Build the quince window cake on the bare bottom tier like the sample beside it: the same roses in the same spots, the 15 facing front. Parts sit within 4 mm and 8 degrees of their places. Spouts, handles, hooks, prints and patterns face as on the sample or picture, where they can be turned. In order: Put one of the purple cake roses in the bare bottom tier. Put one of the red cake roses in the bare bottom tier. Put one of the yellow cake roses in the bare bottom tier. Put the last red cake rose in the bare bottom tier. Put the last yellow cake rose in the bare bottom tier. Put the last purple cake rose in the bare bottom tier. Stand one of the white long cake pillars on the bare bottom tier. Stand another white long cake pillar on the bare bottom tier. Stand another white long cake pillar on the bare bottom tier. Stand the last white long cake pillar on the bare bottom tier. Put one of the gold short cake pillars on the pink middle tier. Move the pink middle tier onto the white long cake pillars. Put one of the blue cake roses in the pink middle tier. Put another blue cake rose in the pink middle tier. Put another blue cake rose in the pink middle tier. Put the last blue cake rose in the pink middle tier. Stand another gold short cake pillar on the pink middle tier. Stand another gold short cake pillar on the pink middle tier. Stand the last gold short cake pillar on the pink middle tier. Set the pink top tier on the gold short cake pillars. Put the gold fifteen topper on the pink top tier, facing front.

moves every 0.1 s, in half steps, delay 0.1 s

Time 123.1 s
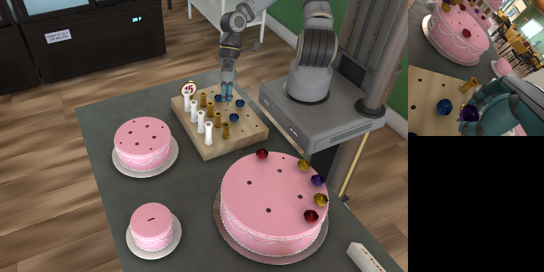C545 R514666461500600500478500402024t513520604i520556605m506557605e576600533

R530468382500472500500t501514497i499493499m499493498e422472474
R539474382500470500500i499494499e419474466
R546480382498470499500
R554484384498470499500i499493498
R559488386498470499500
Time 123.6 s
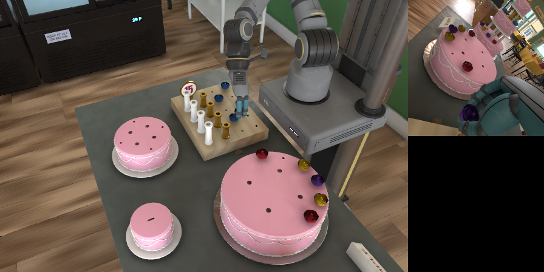C545 R523660435500600501501501400023t513521604i520556606m505557605e558593525

R568490392498470499500
R572494396498472499500
R577500405498474499500
R578504412498476499500
R569512432497482501500
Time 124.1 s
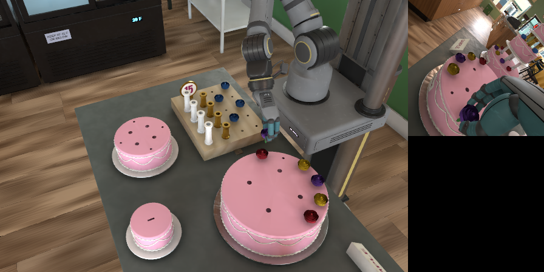C545 R539659411500600501523501403023t513520604i520556605m505557605e545585508

R554516452497488501500
R530514476
R511506490498496499500
hold
hold
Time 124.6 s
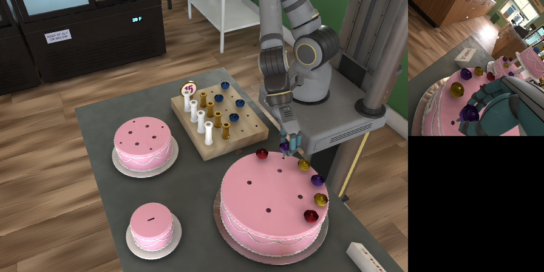C545 R547661405500600500529500404023t513520604i520556605m505557605e543583500

hold
R497502501t501518495i498491498m500492497
R498506504t501519494i498491497m500491496
R498510505
R498512505
R498512504
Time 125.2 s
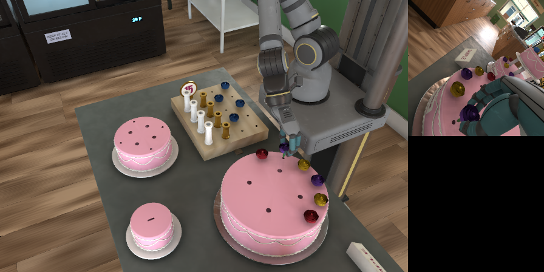C545 R547663405500600499529499404023t513521604i520556605m505557605e542583501

R499512502
R500512500
R500514500
R500514500
R498514499
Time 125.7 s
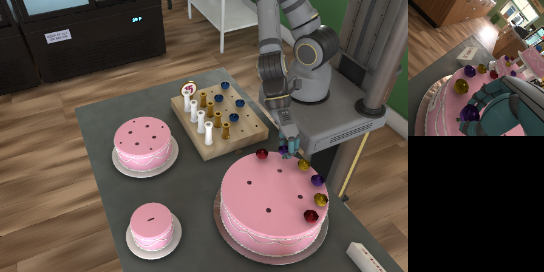C545 R547665406500600500529500404022t513521604i520556605m505557605e542583499

R497514501
R497514501
R500514500
R498516499
R498516499
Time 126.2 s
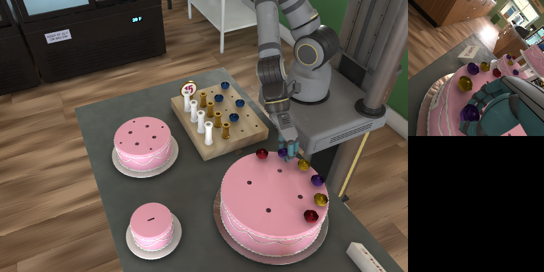C545 R547668406500600500529500404022t513521604i520556605m505557605e541583498

R497514501
R499512502
R498500499
R498498499
hold
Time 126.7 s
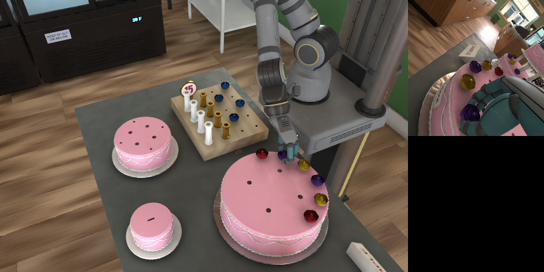C545 R547670405500600500529500404022t513521604i520556605m505557605e540583497

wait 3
Rt500515496i499492498m500493498
Rt500506499i500497500m500497500
Rt500499500i500501500m500501500
Rt500499500i500501500
Rt500499500i500502500m500502500
Rt500498500i500502500m500502500
Rt500498500i500503500m500503500
Rt500498500m500501500
Rt500499500i500502500m500501500
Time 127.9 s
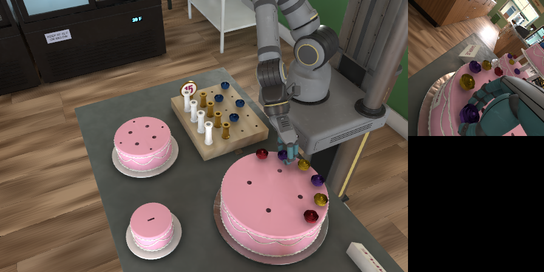C545 R547670405500600500529500404031t513517604i520560605m505561605e540583497

R499500502
R499498502t500499500i500503500m500502500
R499484502502500501500t500497500i500504500m501504500
R497466501t500499500i500501500m501501500
R480458511502504501500
R459458523500510500500t500501500
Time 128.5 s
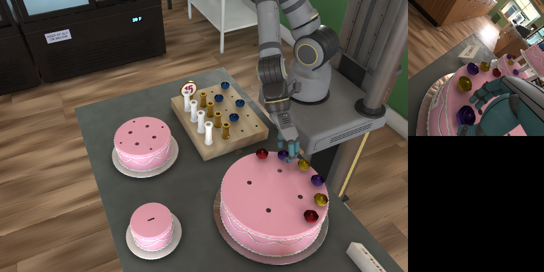C545 R546665406499600500529501404035t512515604i520563606m506563605e542583500

R430466543500518500500
R409476556501522498500
R395486565501526498500
R388492566500530500500
R387498568500532500500
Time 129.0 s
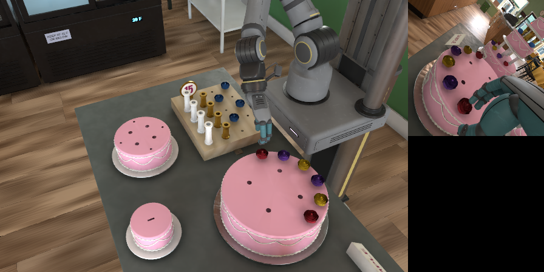C545 R526660418500600500511500401034t513516604i520562606m506563605e547587512

R389502569502532501500
R389506567502528501500
R395512563501526503500
R414518551499520502500
R436524540502516501500
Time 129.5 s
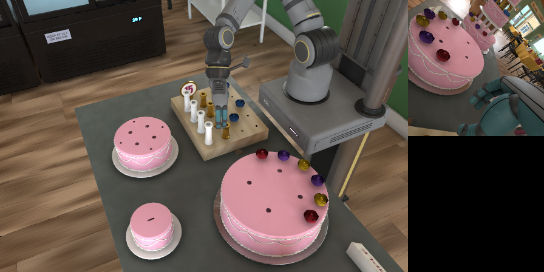C545 R502662433500600500489500401034t513516604i520562606m506563605e548590517

R462518522
R483510510
hold
hold
hold
hold
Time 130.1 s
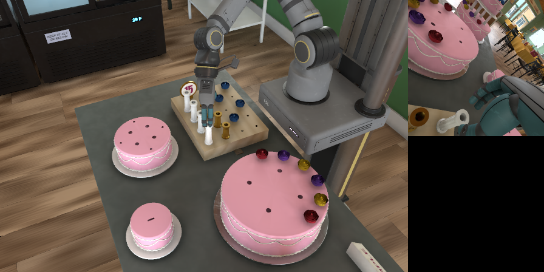C545 R497664436500600501486501401034t513516604i520562606m506563605e547591517

hold
R501498498
hold
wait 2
R498520499498500499500
R498540499t500502500i500497500m500497500
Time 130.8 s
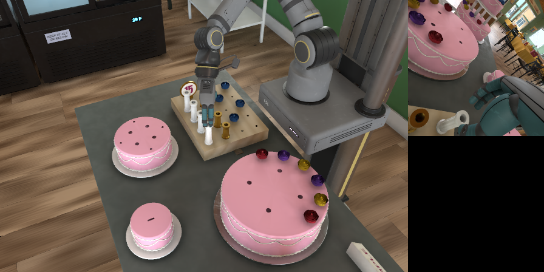C545 R497665436500600501486501401034t513516604i520562606m506563605e547591517

R498554499497500501500t500504500i500494500m500495500
R498550499t500504500m500495500
R500532500t500504500i500494500m500495500
Rt500504500i500494500m500495500
Rt500504500i500494500m500495500
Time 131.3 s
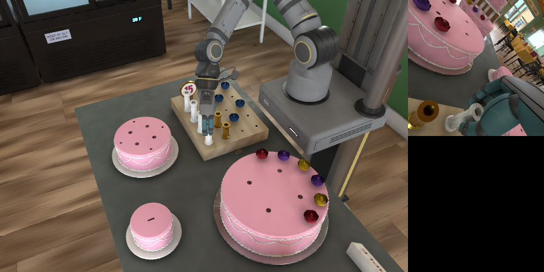C545 R497674436500600500486499401021t513521604i520554606m506556605e543594517

Rt500504500i500494500m500495500
Rt500504500i500494500m500495500
Rt500504500i500494500m500495500
Rt500499500i500493500m500499500
Rt500504499i499497499m499498499
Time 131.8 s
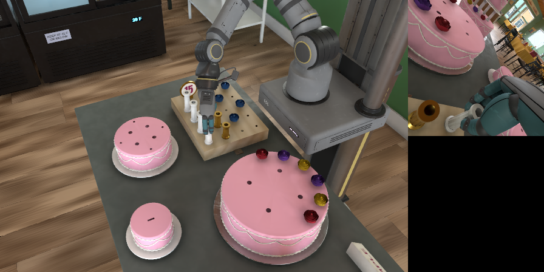C545 R497674436499600500486500401012t513523605i521547607m506550606e543594517

Rt501510498i499496498m499496498
R498498499t501514496i498496497m499495498
R498486499t502512497i499498498m500497499
R500468500
R500448500t501509498i499497498m500496498
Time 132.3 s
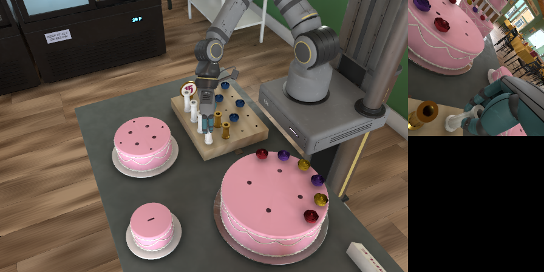C545 R497672436499600500486500401010t513526604i520547606m505550606e544593517

R501432498i499496498
R507424484501496498500
R516422463500492500500t500509497i499495498m500495498e509486491
R529430434498488499500
R542442411498484499500t500510497
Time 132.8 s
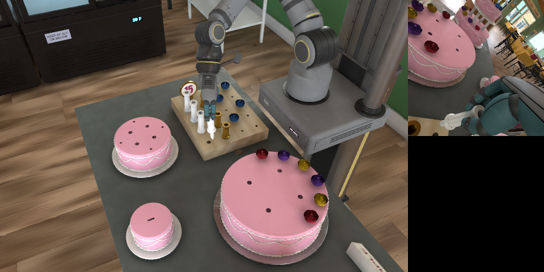C545 R500655430499600500490500401010t513526604i520547605m505550605e547589516

R549454395500482500500t501511497m500494497
R552466387500480500500t501512496i499495498
R554474384500478500500
R556480385498478499500
R556484385498478499500i499494498m500493497
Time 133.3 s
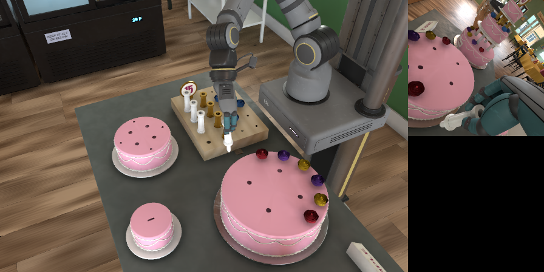C545 R512647405500600500506500400009t513526604i520547605m505550605e540584500

R556486385498478499500
R554490384500478500500
R554492384500480500500
R555496386497482501500
R552502392497484501500
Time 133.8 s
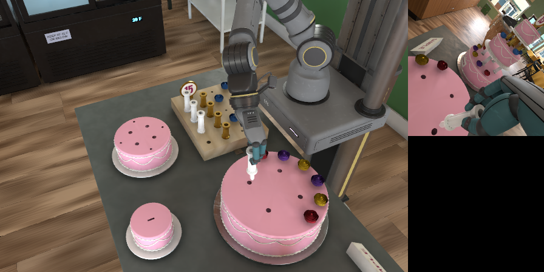C545 R524645378500600500522500402009t513526604i520546605m506550605e533585478

R543510412497488501500
R532516433500490500500
R518512464
R506506485
hold
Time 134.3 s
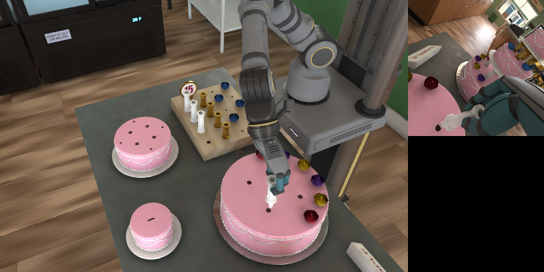C545 R531648364500600500529500404009t513526604i520546605m506550605e531589465

hold
hold
hold
R498498504
hold
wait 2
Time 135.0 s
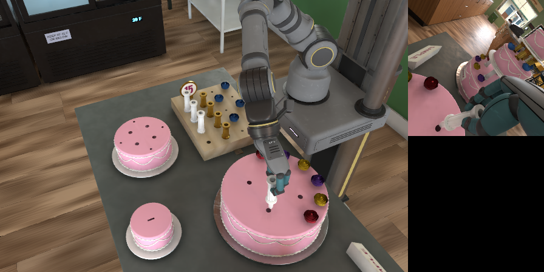C545 R531648364500600500529500404009t513526604i520546605m506550605e531589465

Rt501514496m499492497
R497502503t501516495i498493497m499491496
R495506502
R494510504t501516494i498492497m499490495
R495512502
R497512503
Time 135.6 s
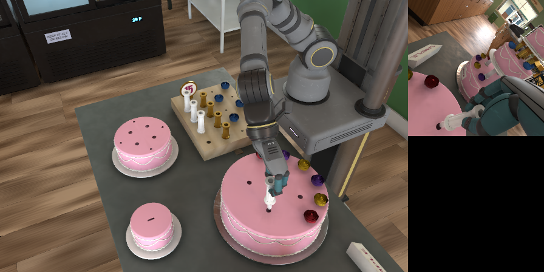C545 R530650364500600500529500404009t513527604i520546605m505550605e530589465

R497512501
R499512502
R499512502
R499512502
R501514503
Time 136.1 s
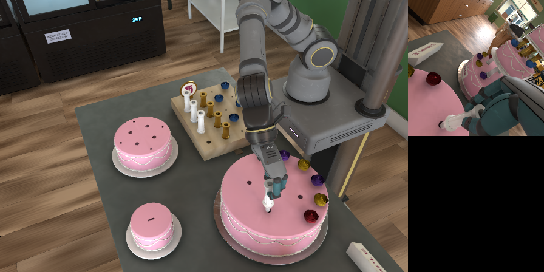C545 R530652364500600500529500404008t513527604i520546605m505550605e530590465

R502516501
R504518502
R504518502500500500500
R505518504
R503518503
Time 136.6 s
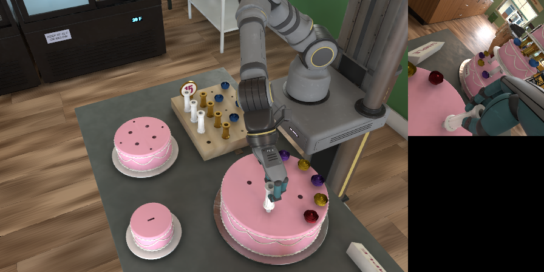C545 R531655365500600500529500404008t513527604i519546605m505550605e529590465

R503518503
R501518503
R501518503
R501518503
R502518501
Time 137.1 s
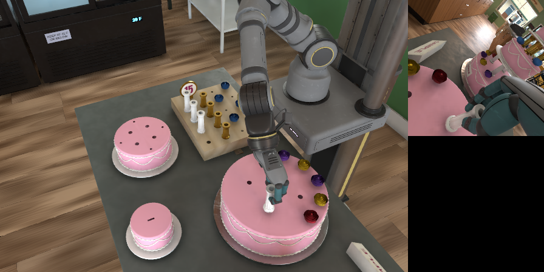C545 R532658365500600499529499404008t513527604i519546605m505550605e529591465

R500518500
R499520502
R499520502
R499516502
R498500499
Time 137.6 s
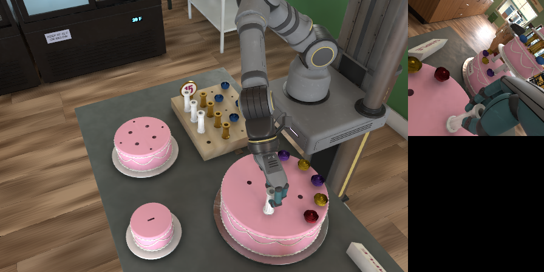C545 R532660365500600499529499404008t513526603i519545605m505549604e529591464

R497498501
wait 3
Rt500517495i499493497
Rt500513497i499495498m500494498
Rt500504499i500498499m500498499
Rt500499500i500501500m500501500
Ri500501500
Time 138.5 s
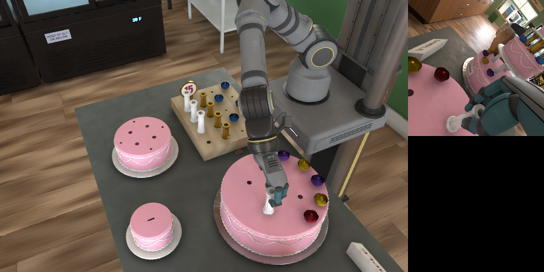C545 R532660365500600500529500404010t513526604i520546605m505550605e529591464

Rt500498500i499502500m500502500
Rt500498500i500502500m500502500
Rt500495500i500507500m500506500
Rt500495500i500511500
Rt500497500i500509500
Rt500500501i500505500m501502500
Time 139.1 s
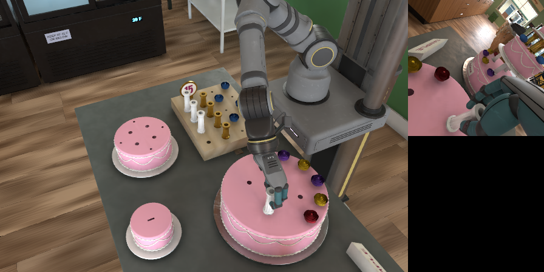C545 R532660365500600500529500404023t513520604i520555605m505557605e529591464

R499498502t500499500i500503500m501503500
R499490502t500497500i500504500m501505500
R499478502
R499462502
R498454505
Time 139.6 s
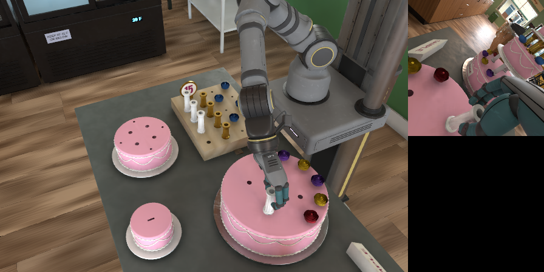C545 R532658365500600500529500404031t512517604i520562605m506562605e529590465

R488458521500502500500
R478468545501506498500
R462484575501510498500
R452494599500512500500
R446504612500514500500
